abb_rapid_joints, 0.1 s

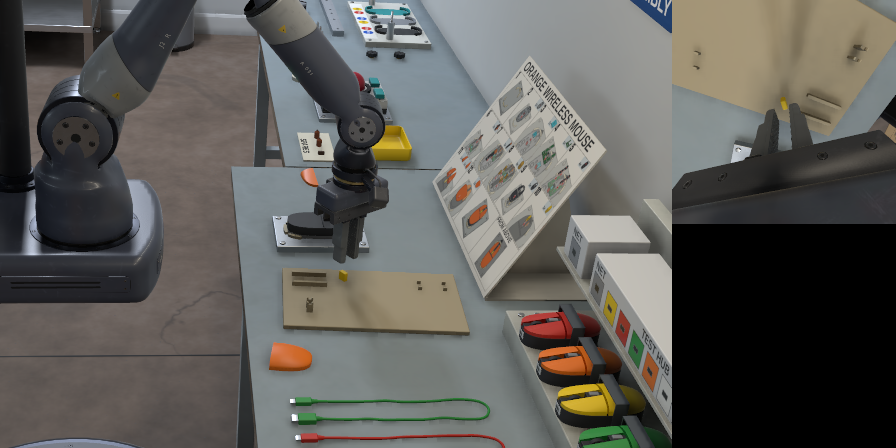R joints 4 40 100 0 41 52, 462 -32 859, -1 0 -100, -83 -56 1, 16. Torso joints 503. Base. Camera 176 -1511 1697, 16 87 -46, 99 -14 8
MoveAbsJ [4.5,39.6,99.8,-0.4,41.1,51.9], vmax, fine, tool0;
g_MoveTo 16.2;
Set_torso [502.7];
Set_base [0.0,0.0,0.0];

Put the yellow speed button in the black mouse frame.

MoveAbsJ [4.4,41.7,100.3,-0.4,38.5,52.2], vmax, fine, tool0;
Set_base [-0.1,0.0,0.0];
